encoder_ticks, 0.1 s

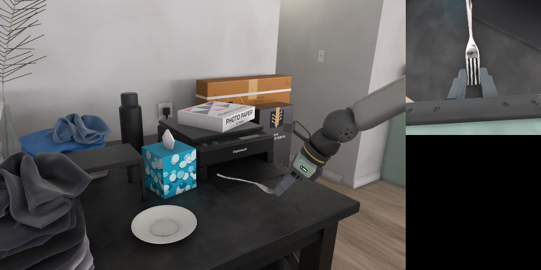R joints 54 -4 10 129 -15 23 25, 349 -329 47, 31 -46 -83, -83 -56 0, 23. Torso joints 384. Camera 877 173 414, -48 -82 -30, -86 50 0
2662,2001,2163,3513,1875,2308,2328,23,384

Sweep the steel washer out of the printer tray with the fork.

2665,2011,2154,3506,1874,2288,2310,0,384
